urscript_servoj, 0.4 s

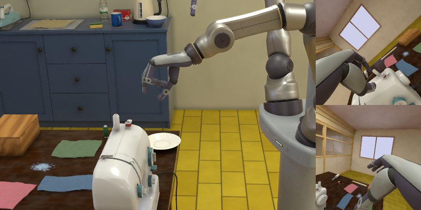R joints -33 -7 117 -86 22 105, 476 -100 545, 53 48 -71, 85 -20 50, 106, tips 16 -12 136, 28 115 137, 5 116 138, -18 116 134. L joints -3 18 86 -22 18 -8, 651 324 377, 41 5 -91, -89 25 -39, 12, tips 17 -27 137, 25 -75 138, 5 -36 99, -11 -31 88. Camera 878 1680 890, -16 -91 -37, -98 19 -4
servoj([-0.5803, -0.1241, 2.0396, -1.4973, 0.3911, 1.8328]) # right
rq_move(0) # right
set_thumb([0.016, -0.012, 0.136]) # right
set_index([0.028, 0.115, 0.137]) # right
set_middle([0.005, 0.116, 0.138]) # right
set_ring([-0.018, 0.116, 0.134]) # right
servoj([-0.0553, 0.3170, 1.4967, -0.3903, 0.3081, -0.1392]) # left
rq_move(225) # left
set_thumb([0.017, -0.027, 0.137]) # left
set_index([0.025, -0.075, 0.138]) # left
set_middle([0.005, -0.036, 0.099]) # left
set_ring([-0.011, -0.031, 0.088]) # left

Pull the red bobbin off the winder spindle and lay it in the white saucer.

servoj([-0.5795, -0.1243, 2.0395, -1.4958, 0.3890, 1.8317]) # right
servoj([-0.1208, 0.4568, 1.4543, -0.9702, 0.4006, 0.2415]) # left
rq_move(224) # left
set_thumb([0.017, -0.026, 0.137]) # left
set_index([0.025, -0.076, 0.138]) # left
set_middle([0.005, -0.036, 0.098]) # left
set_ring([-0.011, -0.030, 0.088]) # left
